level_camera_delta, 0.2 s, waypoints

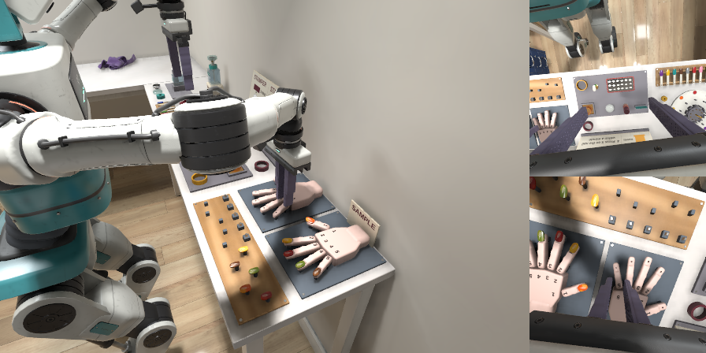R 52 499 587, 0 100 0, -51 0 86, 24. L -248 286 890, 0 100 0, -46 0 89, 128. Base. Camera 556, 0 59 81, 100 0 0

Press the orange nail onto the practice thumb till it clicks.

R488493470500502501501 L500500500 B500500500
